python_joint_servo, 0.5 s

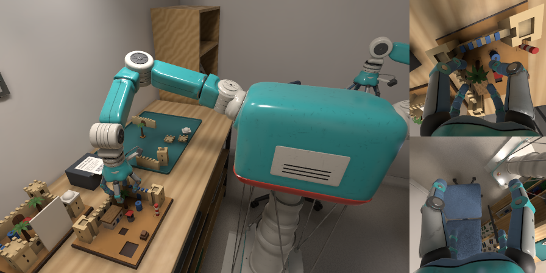R joints 94 75 -59 125 115 -99 -15, 344 -240 261, 0 0 -100, 0 100 0, 126, tips 0 -73 123, 72 0 123, 0 72 123, -72 0 123. L joints 105 110 95 107 79 70 100, -250 539 98, 2 1 -100, 41 -91 0, 56, tips 0 35 123, 34 0 123, 0 -35 123, -34 0 123. Torso joints 371. Base. Camera -661 158 632, 81 22 -54, 27 -96 1
right.servo_j([1.648, 1.303, -1.036, 2.186, 2.013, -1.719, -0.264])
right.gripper.move(0.126)
right.move_thumb(0.000, -0.073, 0.123)
right.move_index(0.072, 0.000, 0.123)
right.move_middle(0.000, 0.072, 0.123)
right.move_ring(-0.072, 0.000, 0.123)
left.servo_j([1.837, 1.919, 1.659, 1.874, 1.379, 1.216, 1.738])
left.gripper.move(0.056)
left.move_thumb(0.000, 0.035, 0.123)
left.move_index(0.034, 0.000, 0.123)
left.move_middle(0.000, -0.035, 0.123)
left.move_ring(-0.034, 0.000, 0.123)
torso.move(0.371)
base.move(0.000, 0.000, 0.000)

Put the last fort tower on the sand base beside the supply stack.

left.servo_j([1.848, 1.524, 1.659, 2.222, 1.390, 1.226, 1.725])
left.gripper.move(0.057)
left.move_index(0.035, 0.000, 0.123)
left.move_middle(0.000, -0.036, 0.123)
left.move_ring(-0.036, 0.000, 0.123)
